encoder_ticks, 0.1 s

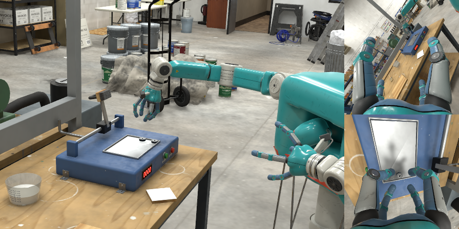R joints 11 84 -2 84 -103 81 -90, 419 -660 207, 27 -13 -95, -7 -99 12, 42, tips 0 -28 123, 27 0 123, 0 27 123, -27 0 123. L joints 13 29 -3 140 -90 62 -120, 327 101 337, 21 -97 -7, -97 -20 -11, 126, tips 0 73 123, 73 0 123, 0 -73 123, -73 0 123. Torso joints 562. Camera 1081 1111 813, -39 -87 -30, -92 39 5
2168,3006,2029,3007,872,2973,1029,42,0,-28,123,27,0,123,0,27,123,-27,0,123,2199,2382,2016,3640,1026,2751,682,126,0,73,123,73,0,123,0,-73,123,-73,0,123,562

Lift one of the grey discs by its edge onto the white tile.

2194,2998,1975,2954,861,2996,967,42,0,-28,123,28,0,123,0,28,123,-28,0,123,2199,2382,2016,3640,1026,2751,682,126,0,73,123,73,0,123,0,-73,123,-73,0,123,562
